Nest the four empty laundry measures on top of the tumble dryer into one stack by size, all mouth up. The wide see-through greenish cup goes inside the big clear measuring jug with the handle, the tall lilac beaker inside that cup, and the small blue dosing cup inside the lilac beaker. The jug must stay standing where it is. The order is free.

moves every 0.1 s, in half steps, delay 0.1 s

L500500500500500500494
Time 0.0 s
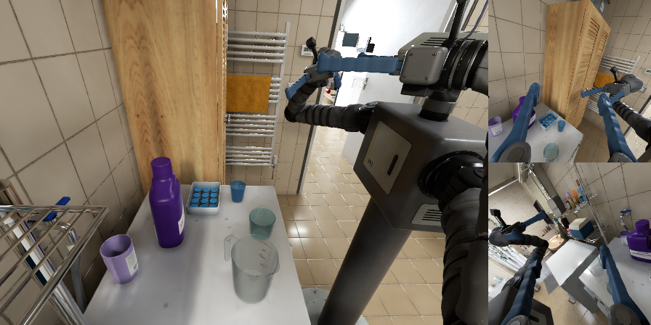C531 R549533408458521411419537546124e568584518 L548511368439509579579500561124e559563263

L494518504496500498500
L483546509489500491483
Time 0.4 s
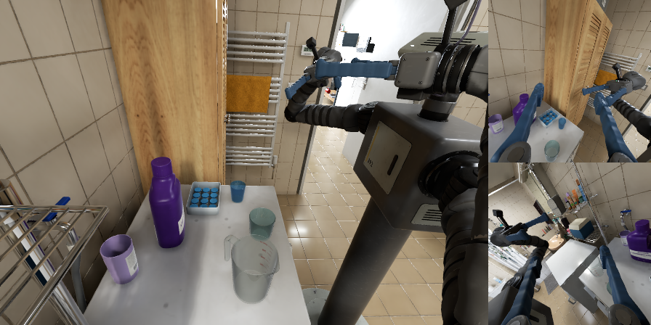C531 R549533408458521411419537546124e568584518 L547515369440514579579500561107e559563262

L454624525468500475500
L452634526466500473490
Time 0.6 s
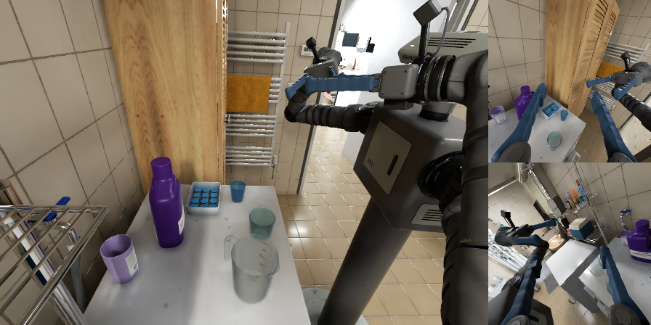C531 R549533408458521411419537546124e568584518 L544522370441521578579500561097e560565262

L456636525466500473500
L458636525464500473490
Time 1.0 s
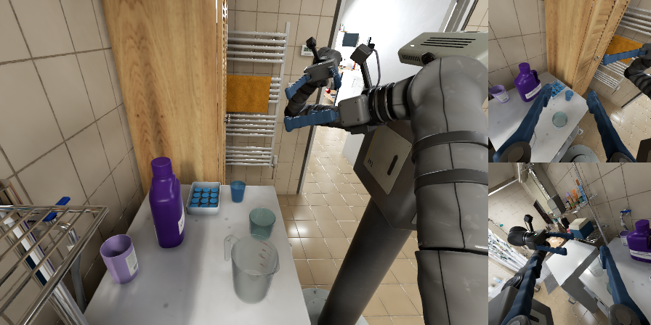C531 R549533407458521411419537547124e568584518 L535548375447548570580500561077e558567264

L466640523464500473500
L470638522464498473490
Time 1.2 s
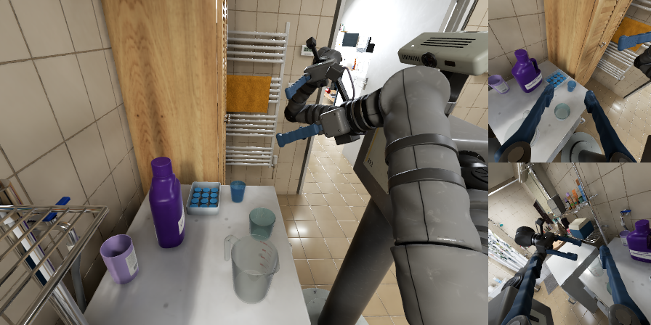C531 R549533408458521412419537547124e568584518 L532559377451559565580500560067e556568266

L472638522464498473500
L476638522462498473490
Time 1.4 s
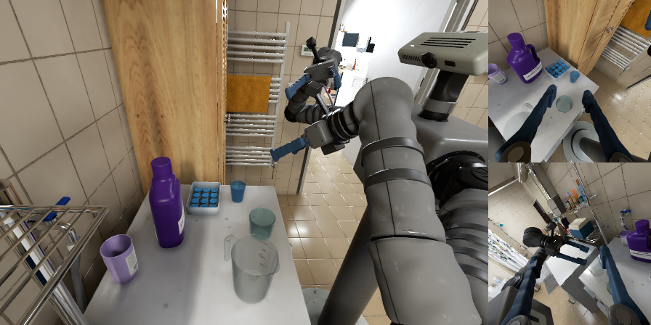C531 R549533407458521412419537547124e568584518 L529571379456569558580499561057e553569269

L478640522462500473500e453514561
L480640523462500473490
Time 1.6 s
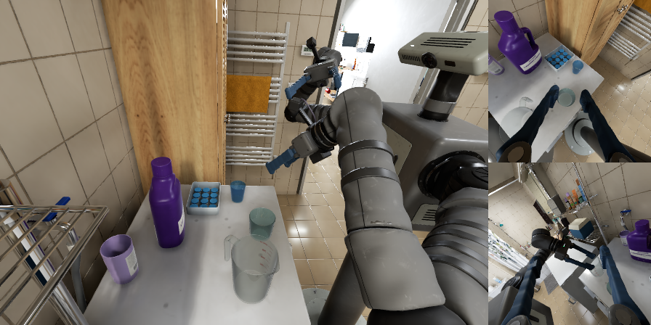C531 R549533407458521412419537547124e568584518 L527583381462578550579500561047e550570273

L484640523462500471500
L486640521462500471490
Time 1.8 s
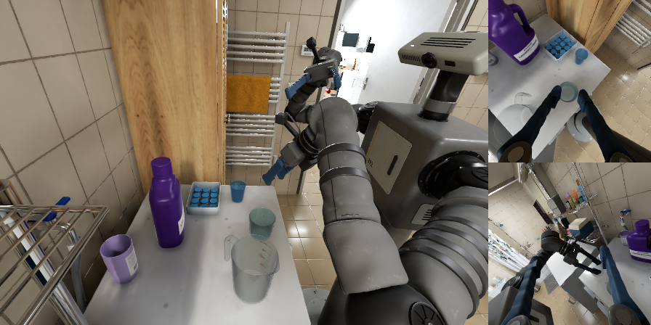C531 R549533408458521412419537547124e568584518 L526592382467584543580500561037e546571278

L490638521462500473500
L492636519462500473496
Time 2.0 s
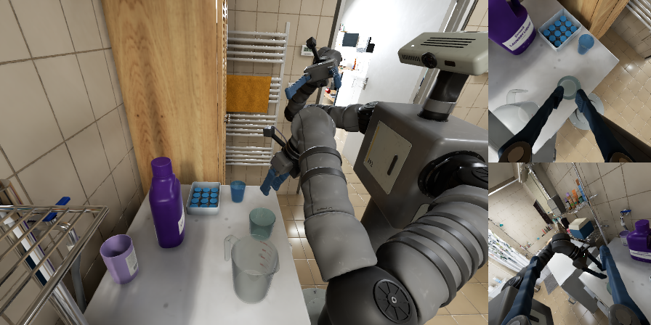C531 R549533407458521412419537547124e568584518 L524607385477592531579499561027e542573284

L495620518468500477500
L497596514473500482500
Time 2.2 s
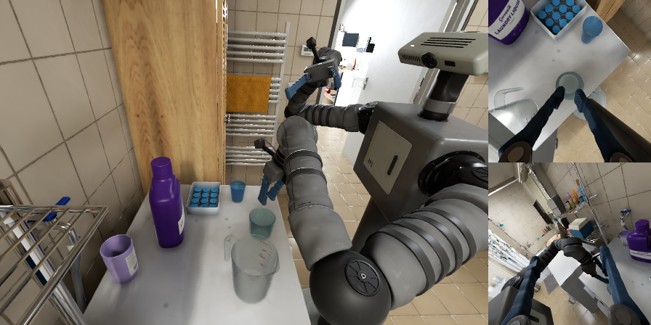C531 R549533407458521412419537547124e568584518 L524618387485597521580500561022e539574290

L499562508483500489500
L500530504
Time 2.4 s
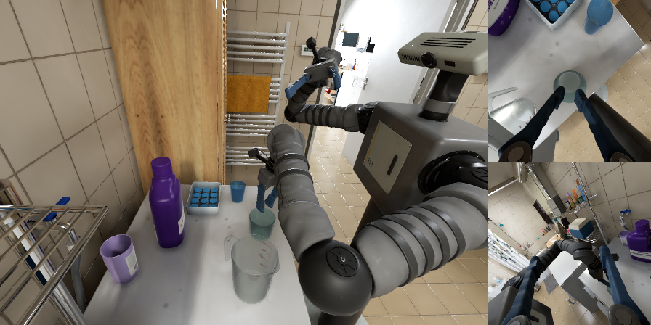C531 R549533407458521412419537547124e568584518 L523626388490599513580500561022e536575296

hold
hold
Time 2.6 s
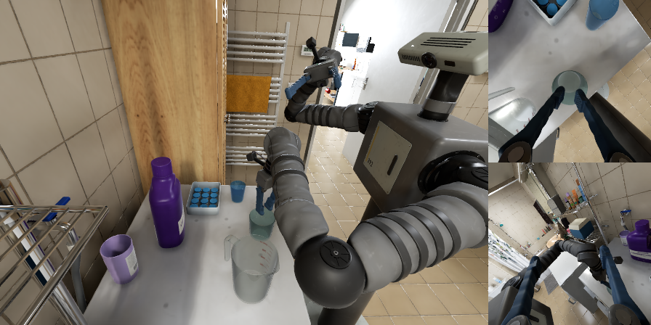C531 R549533408458521411419537547124e568584518 L523629388492599511580500561022e535576298

L500504502
L498528504
L496556506
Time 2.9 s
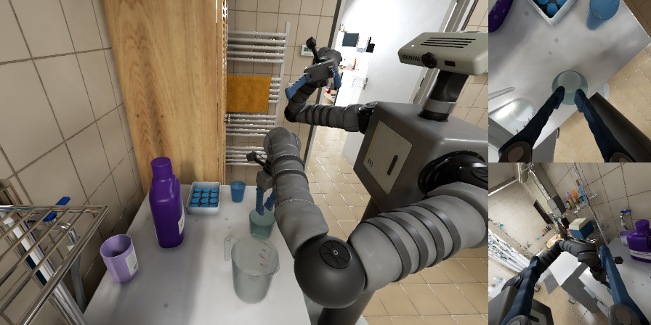C531 R549533408458521411419537546124e568584518 L523629388491599511579500561022e535576298

L495574508
L495574508e508550505
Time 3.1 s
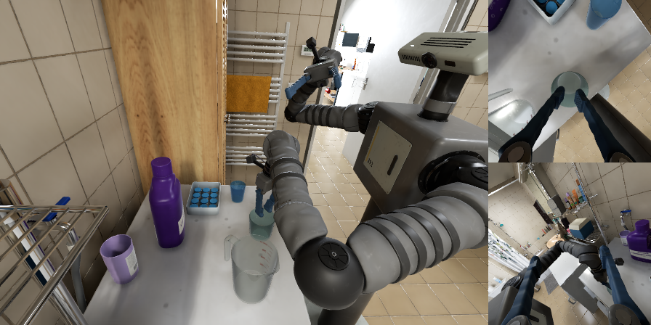C531 R549533408458521411419537546124e568584518 L523633388491599511580500561022e535578299

L498554506
L498532504500500500529
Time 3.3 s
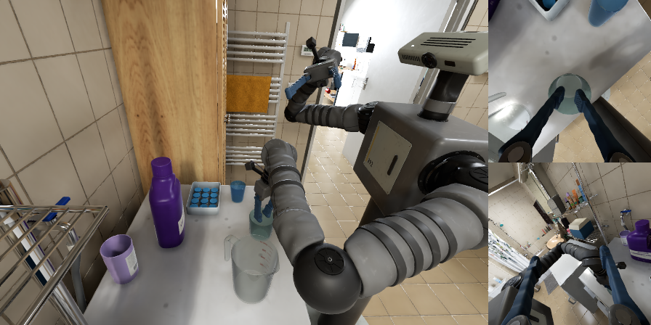C531 R549533408458521411419537546124e568584518 L523639389492599511579500561022e536582299

hold
L500502500
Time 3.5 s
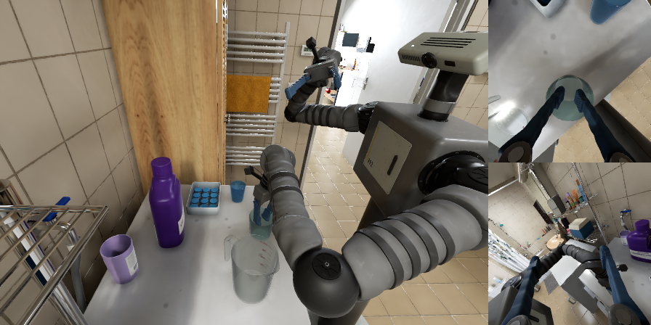C531 R549533407458521411419537546124e568584518 L522643389492599511579500561022e536585300

hold
hold
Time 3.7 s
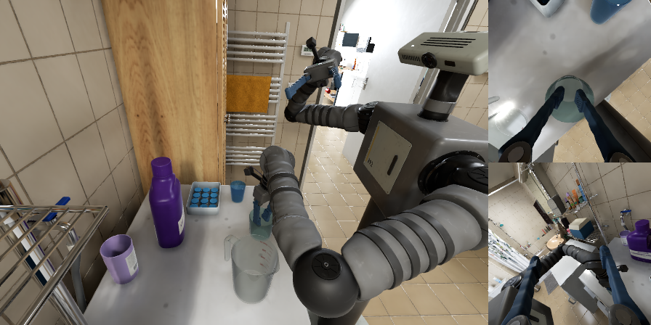C531 R549533408458521411419537546124e568584518 L522643390492599511579500561031e536585300

hold
hold
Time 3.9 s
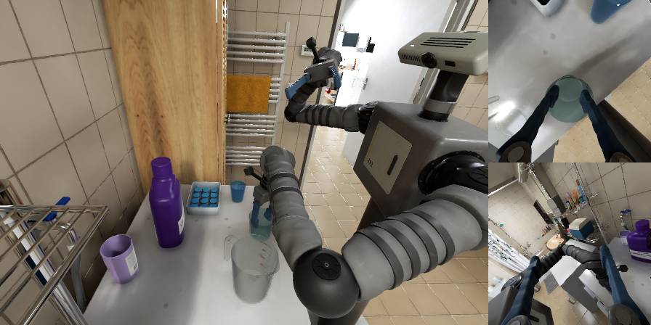C531 R549533408458521411419537546124e568584518 L522643389492599511579500561047e536585300

hold
L500482500500498500500
L500462500500494500500
L500426498500490500500
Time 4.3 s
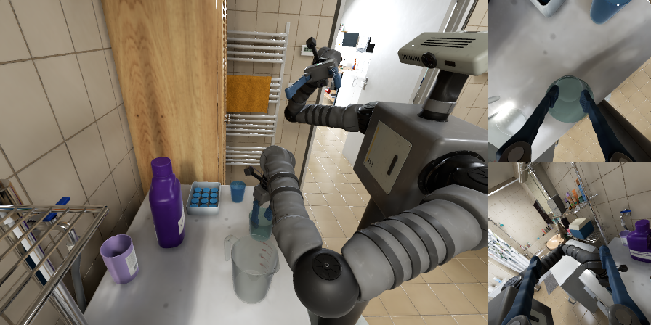C531 R549533408458521411419537546124e568584518 L522643389492599511579500561047e536585300

L498396494500486500500
L495376484500480500500
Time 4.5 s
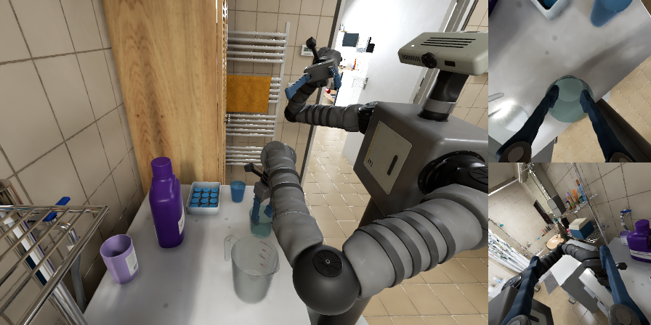C531 R549533408458521411419537546124e568584518 L522638389491599511578500563047e536582300

L494370469500478500500
L490376447500476500500
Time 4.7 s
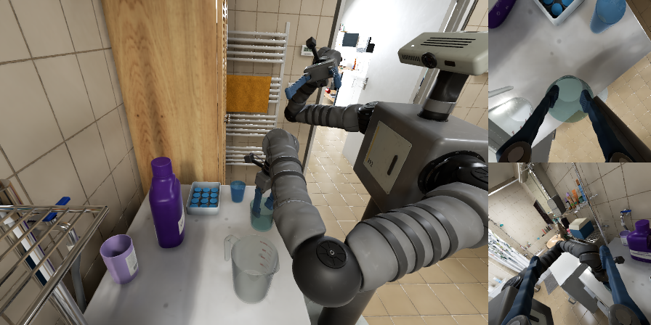C531 R549533408458521411419537546124e568584518 L522628388490599510575500567047e535576299

L485386429500476500500e520436447
L479406406500474500500e531450430
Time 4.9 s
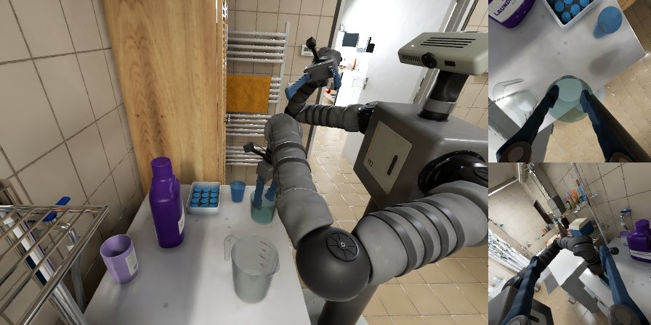C531 R549533408458520411419537546124e568584518 L521617385490599510570500572047e535569297

L476428390500474498500
L473452376500476498500
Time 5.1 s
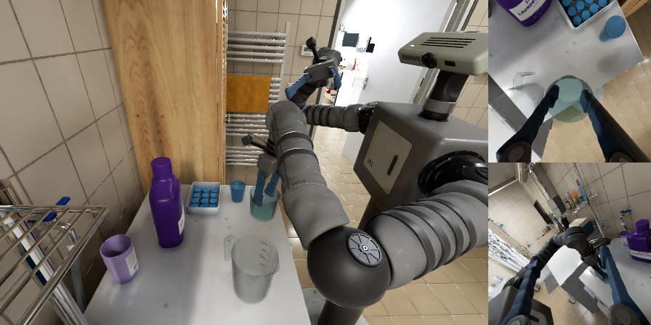C531 R549533408458520411419537546124e568584518 L520608378489599509564500577047e537564291

L472470369498478500500
L472486365498480500500
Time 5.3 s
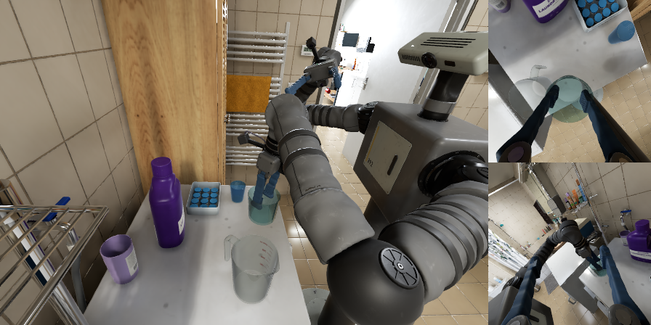C531 R549533408458520411419537546124e568584518 L518603368489599509558499581047e542562283

L474496370498480500500
L476502390500484500500
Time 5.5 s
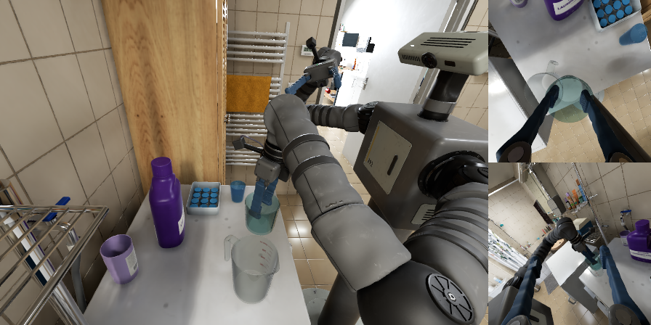C531 R549533408458520411419537546124e568584518 L516601359488599508555500584047e548561275

L482504418498488500500
L490504453
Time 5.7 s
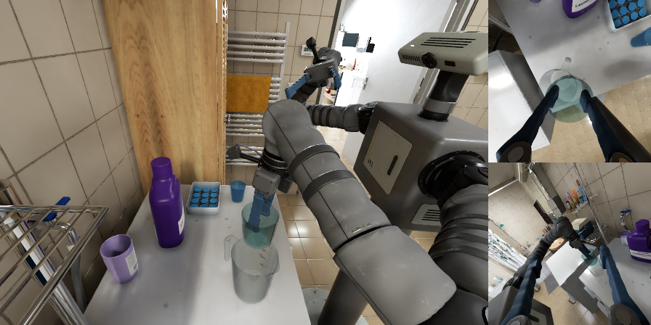C531 R549533407458520411419537546124e568584518 L513601346488599508549499587047e554561268

L496502478
hold
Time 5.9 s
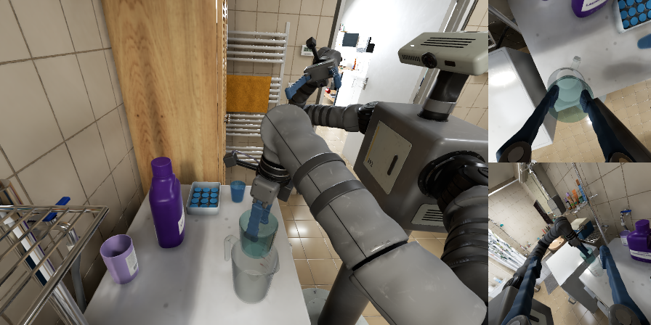C531 R549533407458520411419537546124e568584518 L512602341488599507547499588047e557561265

hold
hold
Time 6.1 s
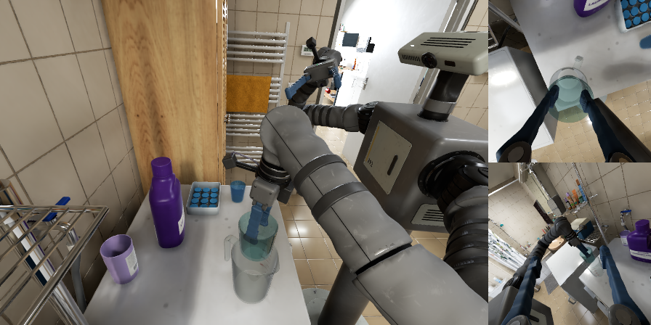C531 R549533407458521411419537546124e568584518 L512602340488599506546500589047e557561265

L500528500
L500560500
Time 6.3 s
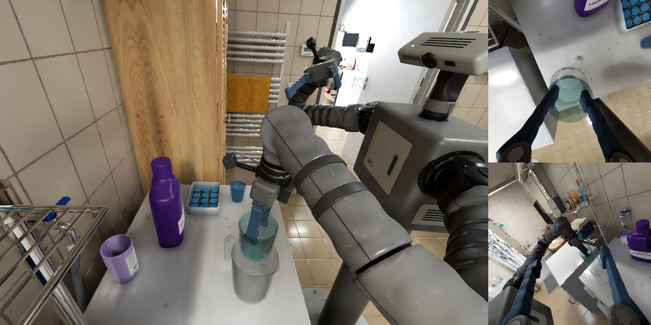C531 R549533407458521411419537546124e568584518 L512602340488599506546500589047e557561265

L500594500
L500610500
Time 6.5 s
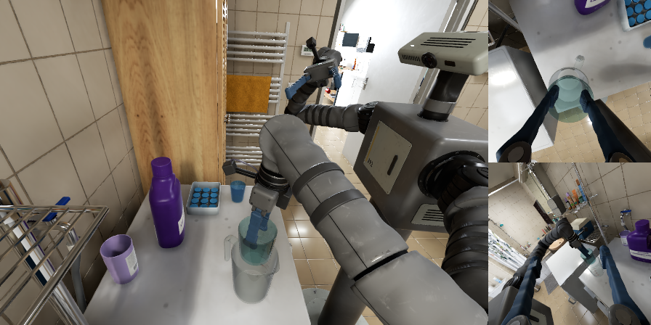C531 R549533408458521411419537546124e568584518 L512606340488599506546500589047e557563264

L500618502
L500620502
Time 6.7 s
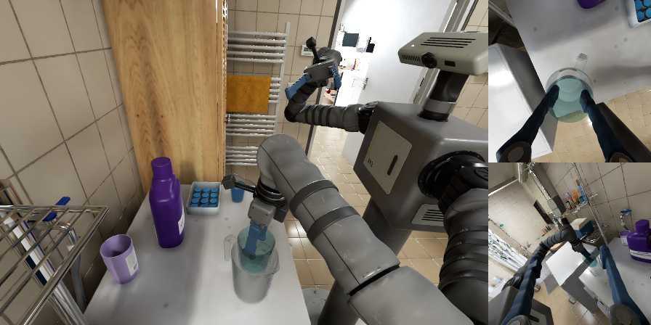C531 R549533408458521411419537546124e568584518 L512615340488599506546500589047e558567264

L502610500
L502596500
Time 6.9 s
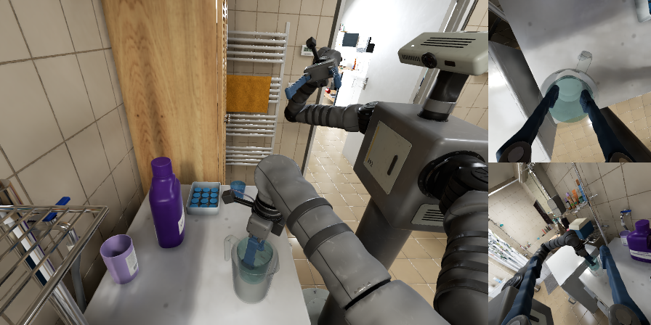C531 R549533408458521411419537546124e568584518 L512625340488599506546500589047e559572263

L502578498
L500560500
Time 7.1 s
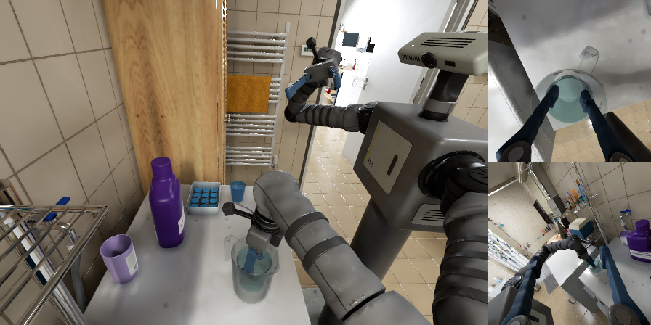C531 R549533407458521411419537546124e568584518 L512635340488599506546500589047e560577263

L500540500
L500522500
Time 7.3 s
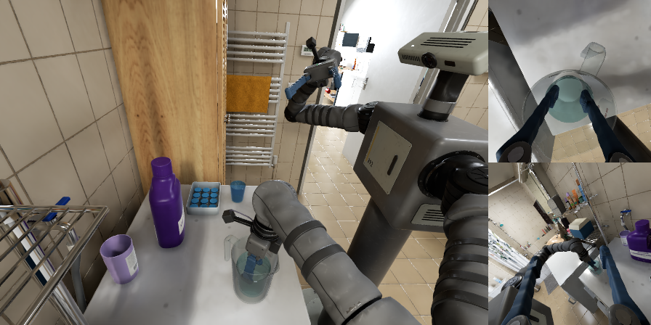C531 R549533408458521411419537546124e568584518 L512639340488599506546500589047e560579263

hold
hold
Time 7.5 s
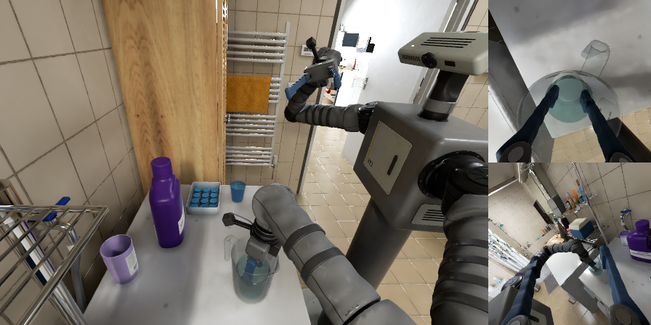C531 R549533408458521411419537546124e568584518 L512642340488599506546500589047e561580263

hold
L500500500500500500490
L500500500500500500490
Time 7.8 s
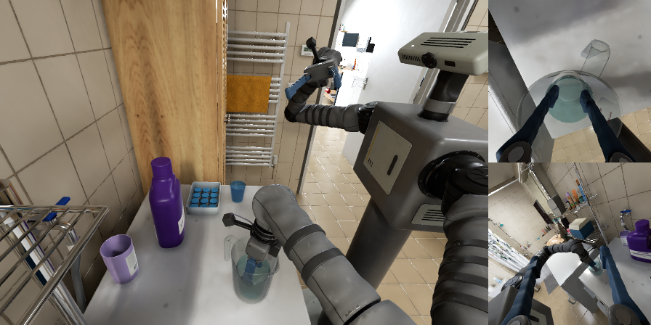C531 R549533408458521411419537546124e568584518 L512642340488599506546500589047e561581263

L500500500500500500490
L500500500500500500490
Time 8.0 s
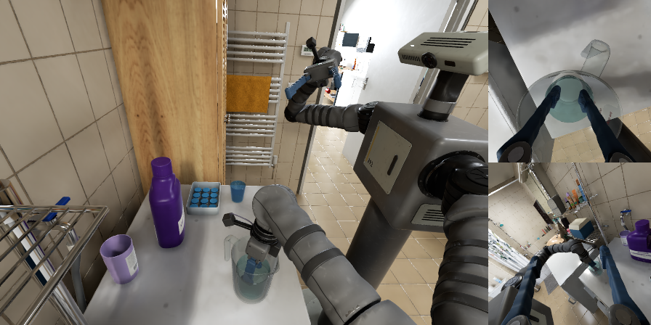C531 R549533408458521411419537546124e568584518 L512642340488599506546500589036e561581263

L500500500500500500486
hold
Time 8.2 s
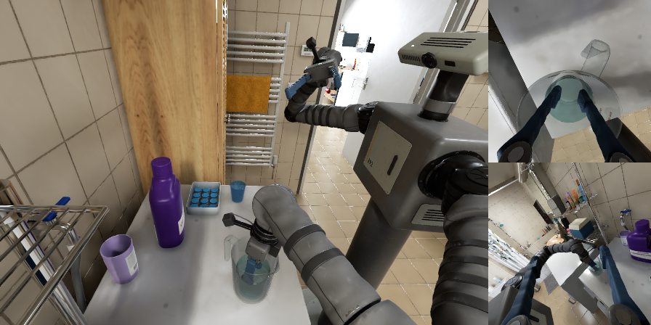C531 R549533408458521411419537546124e568584518 L512642340488599506546500589036e561581263

hold
hold
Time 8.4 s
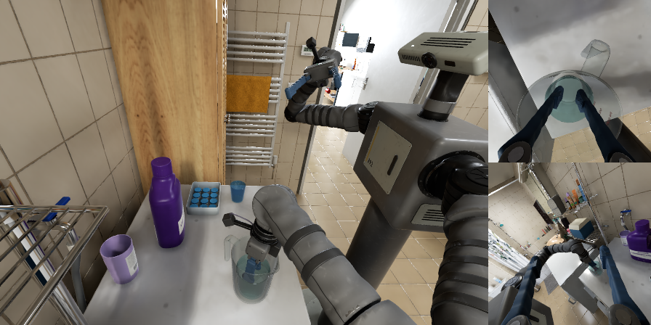C531 R549533408458521411419537546124e568584518 L512642340488599506546500589022e561581263

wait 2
L502470498
L502438496
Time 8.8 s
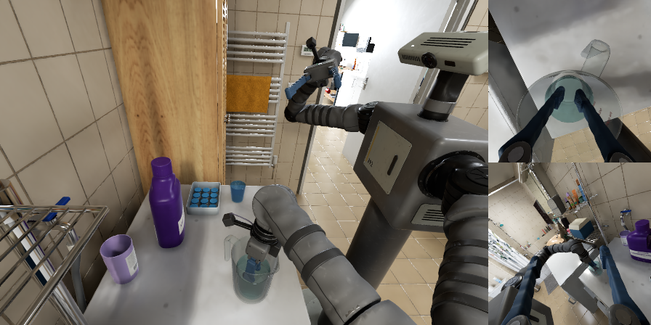C531 R549533408458521411419537546124e568584518 L512642340488599506546500589022e561581263

L494400496
L482382495500500500497
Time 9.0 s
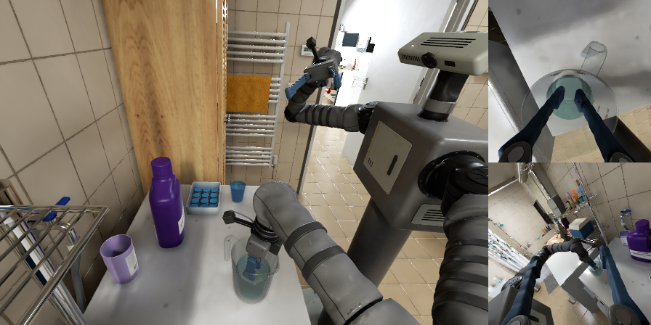C531 R549533407458521411419537546124e568584518 L512638340487599506546500589022e561579262

L456378497502500502500
L430388499506500506494
